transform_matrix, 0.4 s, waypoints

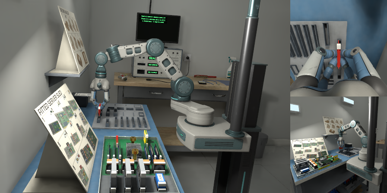R 587 -140 97, 0 0 -100, 70 -72 0, 12, tips 0 -15 156, 16 0 157, 0 16 156, -16 0 156. Base. Camera 513 1277 486, -12 -97 -22, -99 11 7
matrix: 0.715 0.699 0.003 0.587 0.699 -0.715 0.000 -0.140 0.002 0.002 -1.000 0.097; gripper: 0.012; thumb: 0.000 -0.015 0.156; index: 0.016 0.000 0.157; middle: 0.000 0.016 0.156; ring: -0.016 0.000 0.156
base: 0.000 0.000 0.000

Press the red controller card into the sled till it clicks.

matrix: 0.709 0.705 0.002 0.543 0.705 -0.709 -0.003 -0.004 -0.001 0.004 -1.000 0.098; gripper: 0.000; thumb: 0.000 0.007 0.142; index: -0.019 0.000 0.132; middle: 0.000 -0.016 0.134; ring: 0.016 0.000 0.134
